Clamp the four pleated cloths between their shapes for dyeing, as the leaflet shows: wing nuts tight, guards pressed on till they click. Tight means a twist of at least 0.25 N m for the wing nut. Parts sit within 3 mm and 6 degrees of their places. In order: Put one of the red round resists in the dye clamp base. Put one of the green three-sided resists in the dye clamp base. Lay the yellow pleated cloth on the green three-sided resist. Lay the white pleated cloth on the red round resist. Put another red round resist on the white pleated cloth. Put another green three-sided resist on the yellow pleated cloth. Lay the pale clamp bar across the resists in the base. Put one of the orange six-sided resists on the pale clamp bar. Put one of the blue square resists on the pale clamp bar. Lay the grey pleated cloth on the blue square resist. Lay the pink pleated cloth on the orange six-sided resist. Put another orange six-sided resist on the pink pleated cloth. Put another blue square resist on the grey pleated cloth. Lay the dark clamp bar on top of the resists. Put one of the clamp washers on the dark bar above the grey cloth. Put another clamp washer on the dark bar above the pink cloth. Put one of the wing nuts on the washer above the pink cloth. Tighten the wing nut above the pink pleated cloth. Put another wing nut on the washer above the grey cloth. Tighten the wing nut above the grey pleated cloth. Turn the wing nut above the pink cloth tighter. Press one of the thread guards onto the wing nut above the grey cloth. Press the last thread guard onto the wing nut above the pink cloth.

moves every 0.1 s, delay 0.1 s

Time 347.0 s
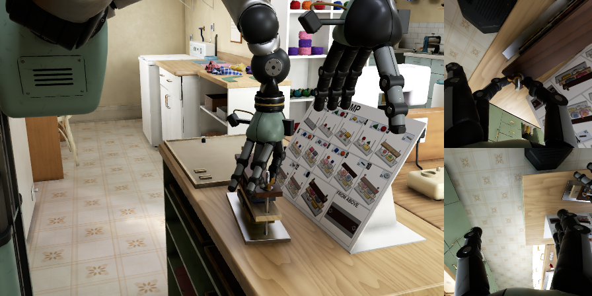C517 R552533398499600500470500595126t500425645i523574647m500574647r477574647e502454345 L528584464500600500563500577019t500519645i523404635m500482647r477398629e497468518

L498499499500516500500m500521491
L498499500500516500500m500521491
L498499500500516500500t500485494m500522491
L498499500500516500500e501502498
L498499500500516500500e502505501
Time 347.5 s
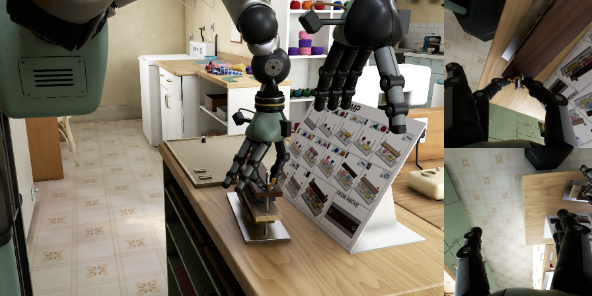C517 R552533398499600500470500595126t500425645i523574647m500574647r477574647e502454345 L528584464500600500579500562019t500519645i523404635m500482647r477398629e497467517

L498499500500516499500
L499499500500516499500t500484494m500523490
L499499501500497500500m500525490
hold
Lt500485494m500524490
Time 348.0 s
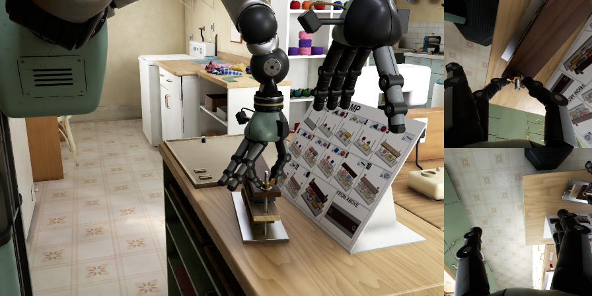C517 R552533398499600500470500595126t500425645i523574647m500574647r477574647e502454345 L527584464500600499580500561018t500518645i523404635m500483647r477398629e497469519

Lm500524490
hold
L499499501500500500500m500524489
L499499501500499500500m500525489
hold
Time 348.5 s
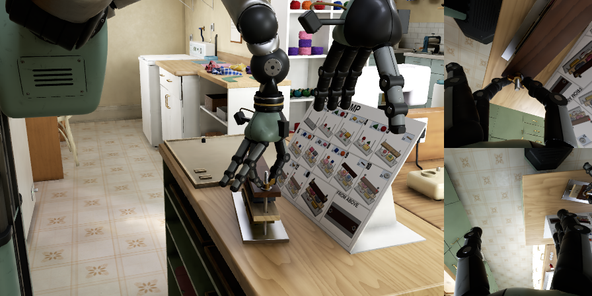C517 R552533398499600500470500595126t500425645i523574647m500574647r477574647e502454345 L527584464500600500580501560017t500518645i523404635m500483647r477398629e497469519

hold
L499499501500500500500
Lm500525489
Lt500486494
hold
Lt500488494m500523489
L500499501500492500500t500492495m500519490
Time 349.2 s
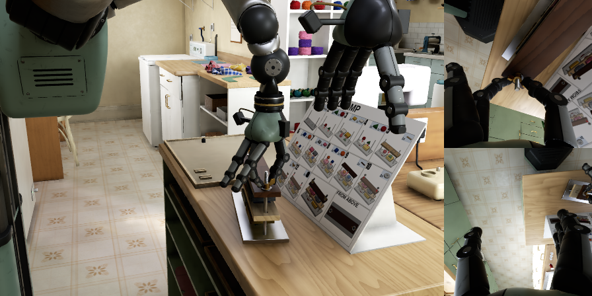C517 R552533398499600500470500595126t500425645i523574647m500574647r477574647e502454345 L527584464499600500579501562017t500517645i523404635m500483647r477398629e497469520

L500499500500481500500t500494495m500518490
L500498501500484500500t500496496m500516491
Lt500497498m500512494
Lt500499499m500509496
Lt500501500m500506498
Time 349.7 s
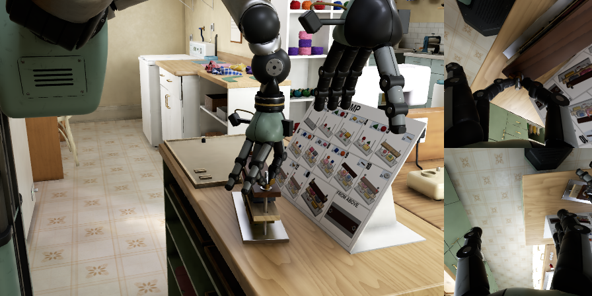C517 R552533398499600500470500595126t500425645i523574647m500574647r477574647e502453345 L527584464499600499565501576010t500516642i523404635m500489642r477398629e498471521

Lt500502500m500504498
Lt500503501m500502500
L500499501501499499500t500504501m500501500
L499500501501492499500t500508502m500495502
L499499501500487500500t500509502m500492502
L499494501500490500500m500490503
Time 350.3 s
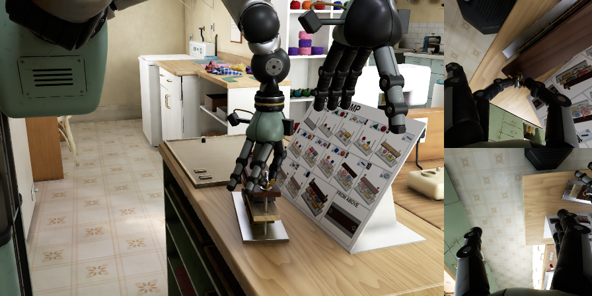C517 R552534398499600500470500595126t500425645i523574647m500574647r477574647e502453345 L528583464500600500555500583023t500524644i523404635m500484644r477398629e498471521

L498489501500496500500m500489502
L498483500
L498480500m500495501
L498482501
L498486501e496489499
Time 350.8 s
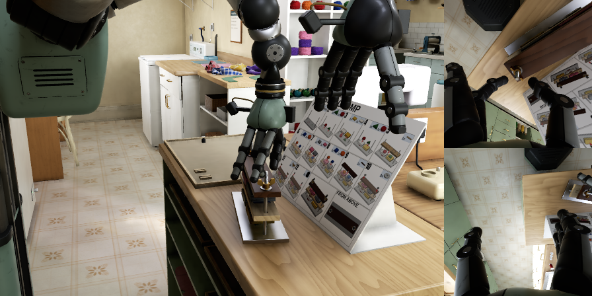C517 R552533398499600500470500595126t500425645i523574647m500574647r477574647e502454345 L528576464500600500554500584035t500527645i523404635m500475646r477398629e496467523

L499492501e498494498
hold
hold
L499492500t500499500i500493494m500502500
L498486500500498500500t500495500m500505500
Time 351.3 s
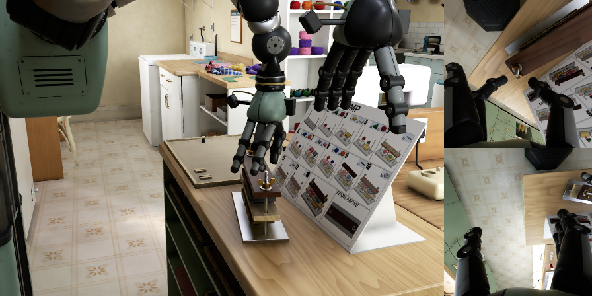C517 R552534398499600500470500595126t500425645i523574647m500574647r477574647e502454345 L528573464500600500554500584035t500527645i523404635m500474647r477398629e495465523

L499491500500492500500t500492500
L499501500501486500500t500496500m500505500
L499508500501489500500t500496500m500505500
L499510500t500496500m500505500
L499507501t500494498i500499499m500508497r500501501
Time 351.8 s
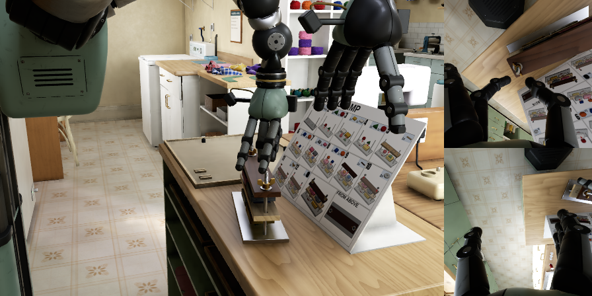C517 R552534398499600500470500595126t500425645i523574647m500574647r477574647e502454345 L528574464499600501541499591022t500521645i523399631m500482647r477398629e496467522

Lt500500501i500498498m500501500r500499500
Lt500501500m500501500
Lt500493498i500499499m500511496r500503502
L498500500t500499501i500497498m500500501r500501500
L498506500499502500500t500496499i500498498m500505498
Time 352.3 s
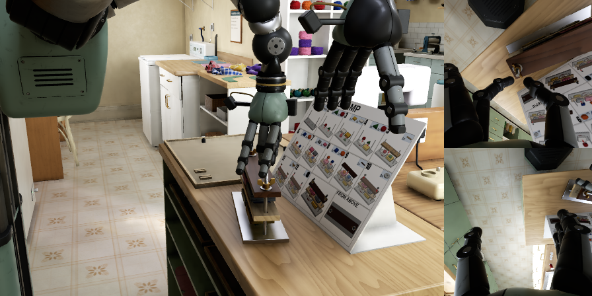C517 R552533398499600500470500595126t500425645i523574647m500574647r477574647e502454345 L528574464499600501541499591008t500516644i523400632m500490644r477401633e496467522

L498514501499503500500t500502501i500497497m500494502r500498498
L498518502500502499500
L499518501i500499499m500495502r500495496
L499514500e503508495
L498508500e502505495
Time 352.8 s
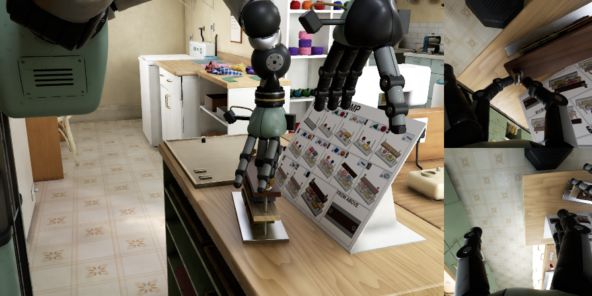C517 R552533398499600500470500595126t500425645i523574647m500574647r477574647e502454345 L528583464500600500544500590016t500518644i523398629m500484646r477400631e498472521

L498503501e501502498
hold
hold
hold
L499499500500511501500
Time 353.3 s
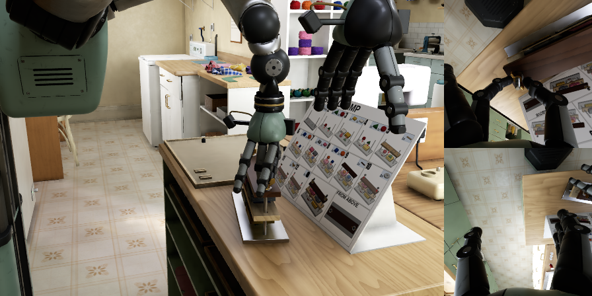C517 R552533398499600500470500595126t500425645i523574647m500574647r477574647e502453345 L528584464500600500544500590016t500518645i523398629m500484647r477398630e498472521

L500499500500521501500
L500499501500524500500
L499499501500523500500
L498499500500518500500
L499499500499511500500
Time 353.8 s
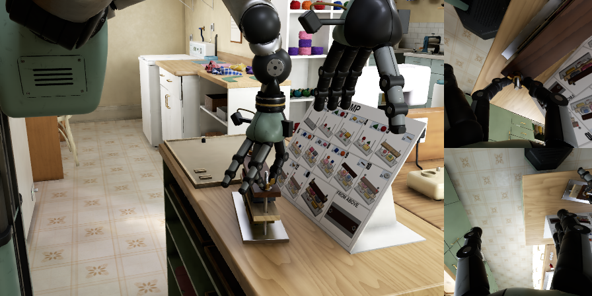C517 R552533398499600500470500595126t500425645i523574647m500574647r477574647e502453345 L528584464499600501574500567018t500519645i523398629m500483647r477398630e498470519

L499499500499505500500t500499500
L499499500500502500500
Lm500502499
Lt500498500
L499500500500501499500m500503499
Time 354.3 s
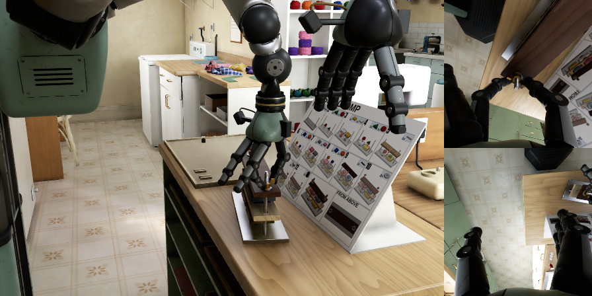C517 R552533398499600500470500595126t500425645i523574647m500574647r477574647e502453345 L528584464499600501577501563019t500519645i523398629m500482647r477398630e498469519

L499500500500505499500
L499499499500508500500t500498500
L499500499500507500500m500504499
Lm500505499
L499500499499502500500t500497499
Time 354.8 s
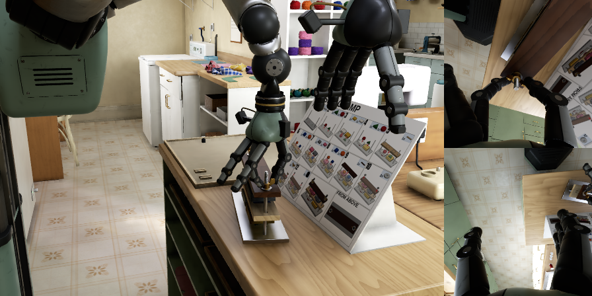C517 R552533398499600500470500595126t500425645i523574647m500574647r477574647e502453345 L528584464500600501582500558021t500519646i523398629m500481647r477398630e497469518

Lt500496499m500506498e500500497
Lm500507498
hold
Lt500495499m500508498
L498500499500506500500
L498500499500510500500t500495498
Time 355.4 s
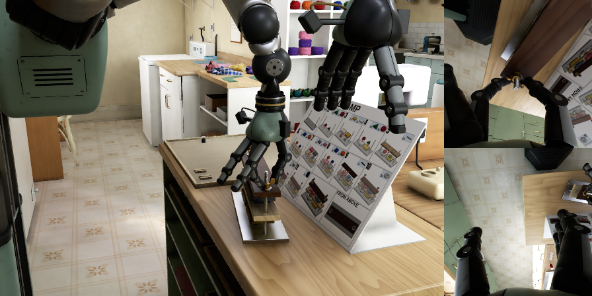C517 R552533398499600500470500595126t500425645i523574647m500574647r477574647e502454345 L528584464499600500582500557021t500519646i523398629m500481647r477398630e497468518

L499500499500508500500t500494498m500509497
Lm500510497
Lt500491497
Lm500511497
L497500501500502500500t500490496m500511496
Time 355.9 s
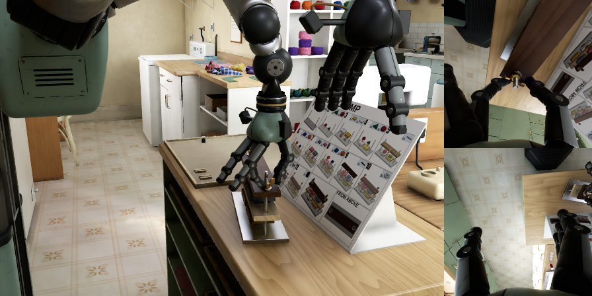C517 R552534398499600500470500595126t500425645i523574647m500574647r477574647e502453345 L528584464500600501586500551023t500521646i523398629m500481647r477398630e497468517

L497500501500506500500t500489496m500512496
L497500501500509500500
Lt500492497m500509497
Li500502502m500510496r500500499
L496500502500501500500t500490497i500506505m500514495r500503503
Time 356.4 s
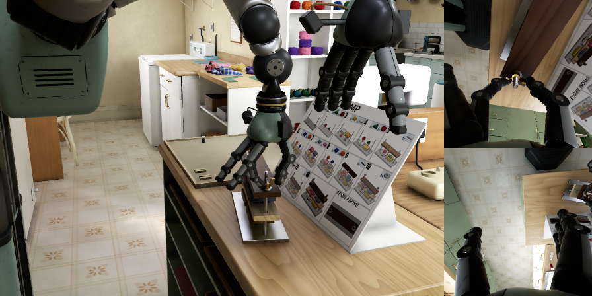C517 R552534398499600500470500595126t500425645i523574647m500574647r477574647e502453345 L528584463500600500590500544023t500522646i523398629m500481647r477398630e497467517

Lt500487495m500518493r500506505
L496499502500502501500t500483494i500506505m500522491r500507506
L496499502500505501500i500506505r500507505
L496500502500508500500i500507505r500506504
L496499503500506500500t500485495i500507505m500518493r500504503
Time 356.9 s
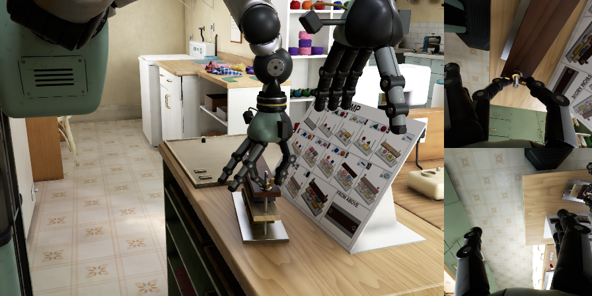C517 R552534398499600500470500595126t500425645i523574647m500574647r477574647e502453345 L528584463499600500592501539020t500521645i523405636m500484646r477408638e497467517

Lt500486495i500507504m500516493
Lt500487495i500507504m500515494r500499499
Lt500488496i500506504m500514495
L496500504501501500500i500507504
L496500504501505500500m500513495r500502501
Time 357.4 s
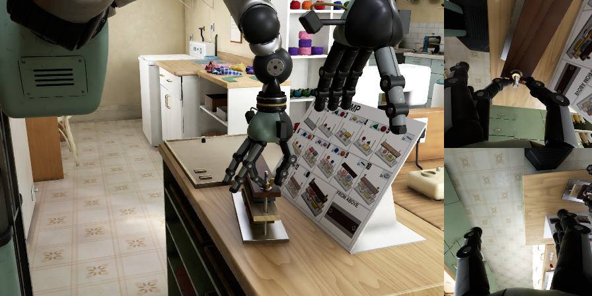C517 R552534398499600500470500595126t500425645i523574647m500574647r477574647e502453345 L528584463500600499593501536020t500521645i523415642m500484647r477412640e497466517

L496500504501508500500i500502501r500504502e502506502
L496500504501506501500t500489496i500501500r500505503e503509503
hold
Li500501500m500512495r500504502
Li500502501r500502501
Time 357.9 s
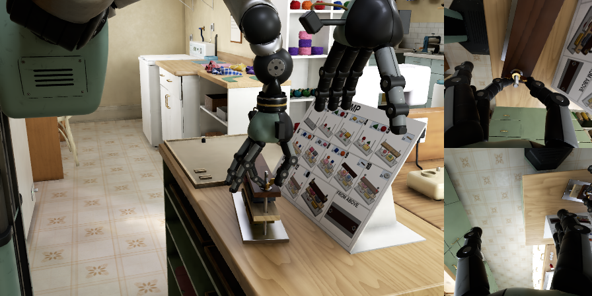C517 R552534398499600500470500595126t500425645i523574647m500574647r477574647e502453345 L528584463499600500596501528019t500521645i523420644m500484646r477418644e497468518

L496499505500501500500t500489496i500503501m500513495
L496499505500505500500t500488496r500501500
L496500505501508500500m500514495
L496500506501506500500t500488496r500502500
Lm500512495r500503501
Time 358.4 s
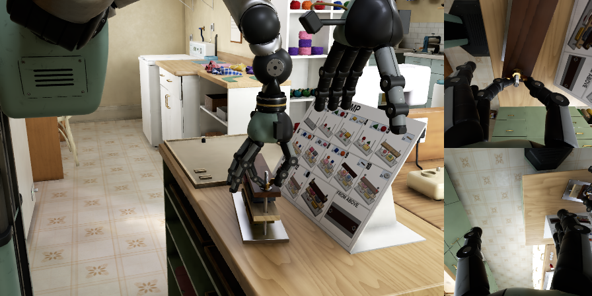C517 R552534398499600500470500595126t500425645i523574647m500574647r477574647e502453345 L528584462500600499598500520015t500520645i523423645m500487646r477420644e497468517

Lt500490497m500510496
Lt500492498m500508497
Lt500494498i500499499m500505498r500499500
L498499501500500500500t500495499i500496498m500504499r500497499
Li500494497r500495498
Li500494497r500495497
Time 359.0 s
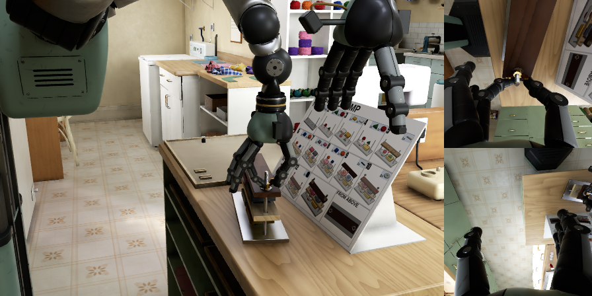C517 R552533398499600500470500595126t500425645i523574647m500574647r477574647e502453346 L528584462500600499598501519011t500517645i523420644m500488645r477419644e497468517

Lt500496499i500495498m500504499
Lr500497498
L499499500500500500500i500498499
Lt500496499m500504499r500498499
Lm500504499
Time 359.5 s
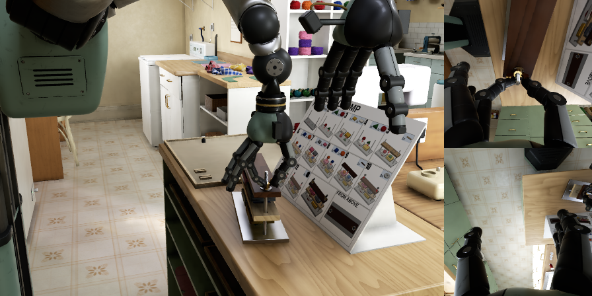C517 R552533398499600500470500595126t500425645i523574647m500574647r477574647e502453345 L528584461499600499598501519006t500514644i523415641m500490645r477415641e497468517

Lt500500499m500500499
L499500502501497500500i500499500
L498500505502485500500t500503500i500495497m500497500r500495497
L498500509501475500500t500507501i500489493m500492501r500489493
L498500509501481500500t500510502i500486490m500489502r500484489
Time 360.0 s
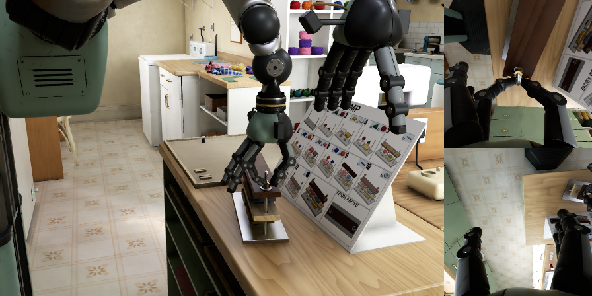C517 R552534397499600500470500595126t500425645i523574647m500574647r477574647e502453345 L528584461500600499593501537008t500514643i523410639m500488645r477410639e498470518

Lt500510502i500488491m500490502
Lt500512502i500492493
Lt500512502
Lt500513502i500498498r500499499
Lt500513502
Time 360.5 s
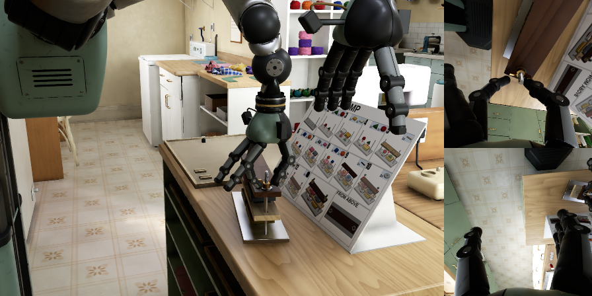C517 R552533398499600500470500595126t500425645i523574647m500574647r477574647e502453346 L528584461500600500591501542023t500519643i523398629m500479647r477398630e498470518

Lt500513503
Lt500513503
L499499502500500500500r500498498
Lt500513503
hold
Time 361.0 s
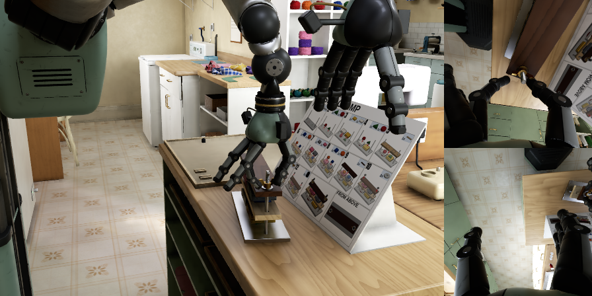C517 R552533398499600500470500595126t500425645i523574647m500574647r477574647e502453346 L528584461500600500591500541032t500528646i523398629m500478647r477399631e498470518

L498500502
Lt500496499
Lt500492499
Lt500491498
Lt500492499
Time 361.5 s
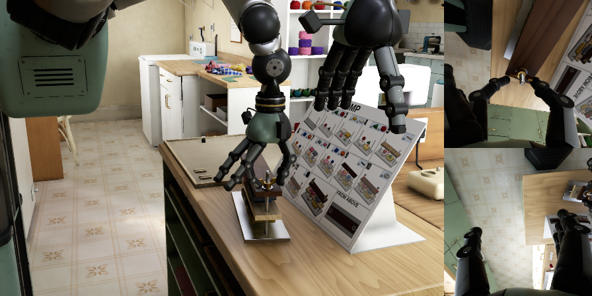C517 R552534398499600500470500595126t500425645i523574647m500574647r477574647e502454345 L528584461499600500591500542033t500529646i523398629m500478647r477399631e498470518

L498499503500495500500t500497498m500496500
L498500507500487500500
L498497509501486500500m500496500
L497492506500492500500
L497485502500497500500
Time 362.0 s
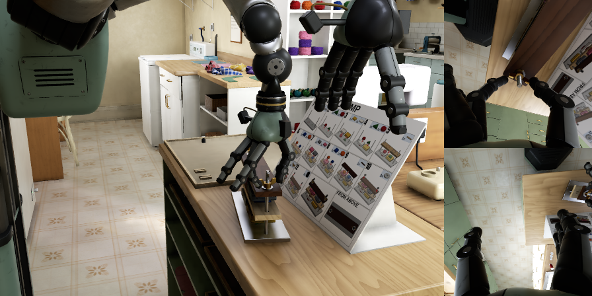C517 R552533398499600500470500595126t500425645i523574647m500574647r477574647e502453345 L528582464499600500583500556036t500528645i523398629m500474647r477399631e498471521

L498481500
L499481500t500499500
L499485501t500500501
L499489501
L499494501
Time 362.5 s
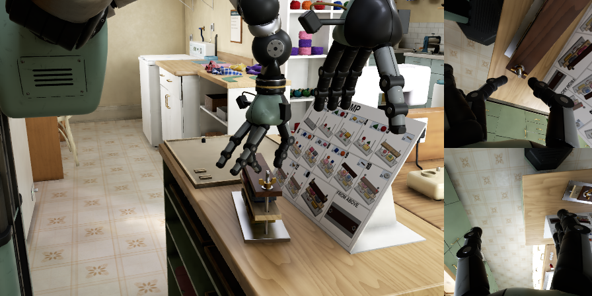C517 R552534398499600500470500595126t500425645i523574647m500574647r477574647e502454345 L528574464499600500583500556035t500527645i523398629m500474647r477399631e496466522

Lt500501500
hold
hold
L499493500t500496500m500503500r500498498
L498487500t500495500m500505500
L498491501500497500500t500495500m500505500
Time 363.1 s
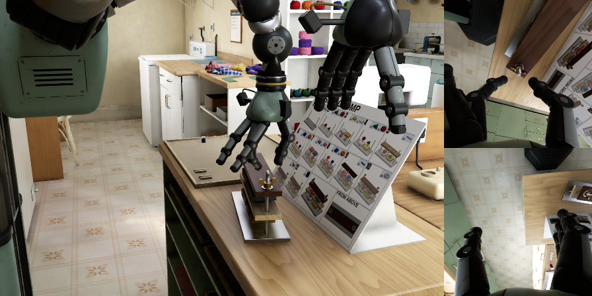C517 R552534398499600500470500595126t500425645i523574647m500574647r477574647e502453345 L528572463499600500583500556034t500527645i523398629m500475647r477399631e495464522

L498500501500494500500t500495500m500505500r500498498
L499507501500495500500t500495500m500505500e502504497
L499509501t500497500m500502500
L499506501t500493498i500501502m500510497r500499499
Lt500499500i500499500m500501500r500498498
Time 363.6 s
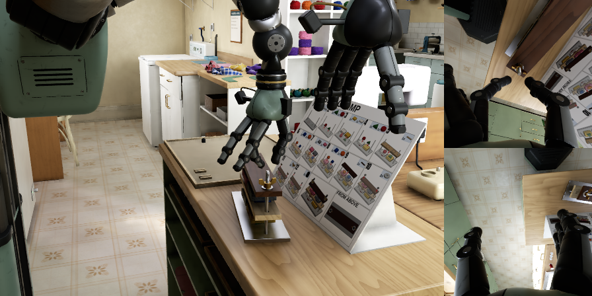C517 R552533398499600500470500595126t500425645i523574647m500574647r477574647e502453345 L528574464499600501579500561021t500520645i523398629m500481647r477400631e496465522

Lt500496499i500500501m500506498
Lt500490497i500505504m500514495r500501500
L498499500500498499500t500499500i500501500m500501500r500497497
L499500501500491499500t500502501i500499499m500496502
L499501502500483500500r500496497
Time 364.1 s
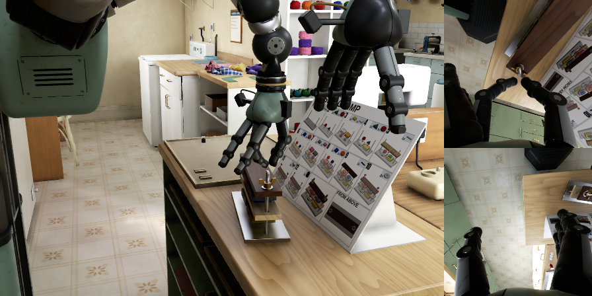C517 R552533398499600500470500595126t500425645i523574647m500574647r477574647e502453345 L528574464500600501576500565008t500515644i523399630m500489645r477402633e496466522

L499503502500475500500r500496496
L498505502500471499500r500496496
L498510502500475499500
L498514501500483500500m500499500
L498516501500491500500
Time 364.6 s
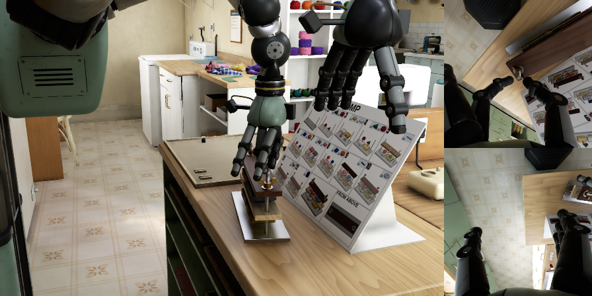C517 R552533398499600500470500595126t500425645i523574647m500574647r477574647e502453345 L528578464500600501544499590016t500518645i523397629m500485646r477398629e498473524

L499515501
L499510501
L499506500
hold
L498500501
